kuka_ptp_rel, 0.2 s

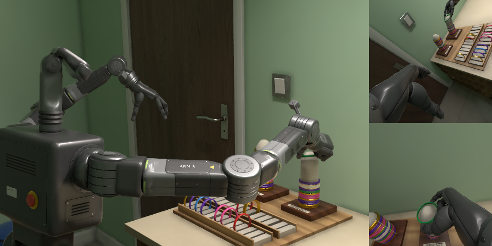R joints 88 53 -62 58 -98 50 -133, 720 -424 211, 39 57 -72, 84 -54 2, 42, tips 15 8 124, 15 86 126, 6 45 63, -10 43 56, -22 42 51. L joints 105 39 -66 84 92 -83 4, 565 154 295, 0 0 -100, -73 68 0, 96, tips 15 12 123, 21 -106 124, 4 -106 125, -13 -107 122, -28 -104 102. Torso joints 215. Base. Camera -743 -1186 691, 73 65 -22, 66 -75 -3

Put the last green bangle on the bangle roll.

R: PTP_REL {A1 -4.93, A2 1.72, A3 3.25, A4 0.92, A5 5.73, A6 -5.33, A7 -1.70}
R: GRIP(26.3)
